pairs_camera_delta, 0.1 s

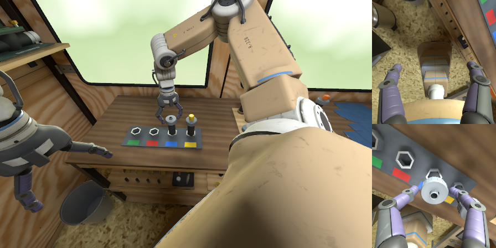R -75 -24 605, 0 70 71, 90 -31 31, 60, tips 0 -39 146, 0 38 147. L -252 121 285, 0 71 71, 62 -56 56, 126, tips 0 75 146, 0 -74 147. Base. Head -52 45. Camera 541, 0 -70 -71

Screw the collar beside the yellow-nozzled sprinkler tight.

R: position x=+0 y=+0 z=-1 rotation rx=+0.0 ry=-19.0 rz=-19.2 grip=+1 thumb thumb_x=+0 thumb_y=-1 thumb_z=+0 index index_x=+0 index_y=+0 index_z=+0 | L: position x=+0 y=+0 z=+0 rotation rx=+0.0 ry=-0.1 rz=+0.1
